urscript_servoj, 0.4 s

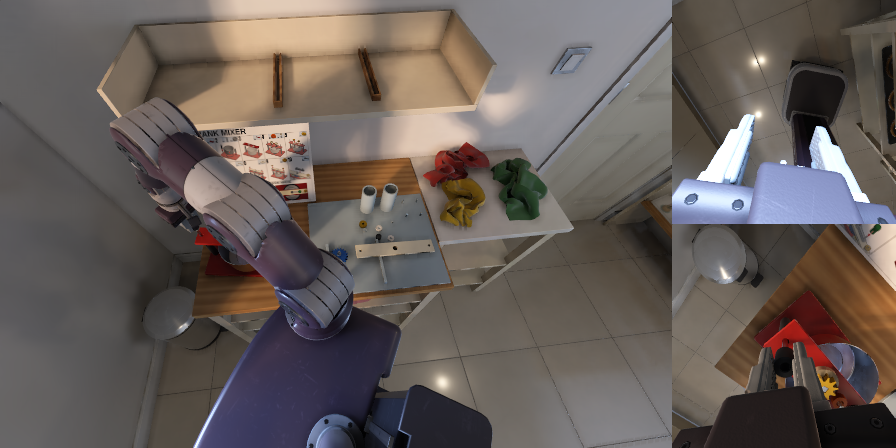R joints 12 44 13 88 1 28 -5, 529 -289 207, 13 -2 -99, -15 -99 0, 21. L joints 17 -10 33 133 0 25 -17, 261 250 293, 0 0 -100, 0 -100 0, 60. Torso joints 834. Base. Head -67 58. Camera -30 -63 896, 21 -49 -85, -92 -40 0
servoj([0.2151, 0.7671, 0.2270, 1.5276, 0.0198, 0.4827, -0.0786]) # right
rq_move(199) # right
servoj([0.2973, -0.1801, 0.5675, 2.3213, 0.0017, 0.4338, -0.2990]) # left
rq_move(92) # left
set_torso([0.834])
set_base([0.000, 0.000, 0.0000])
set_head([-1.1608, 1.0130])

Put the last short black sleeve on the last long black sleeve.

servoj([0.2148, 0.8062, 0.2421, 1.5092, 0.0210, 0.4468, -0.0796]) # right
rq_move(255) # right
servoj([0.2965, -0.1792, 0.5674, 2.3203, 0.0014, 0.4342, -0.2979]) # left
set_base([0.000, 0.000, 0.0001])
set_head([-1.1589, 1.0123])
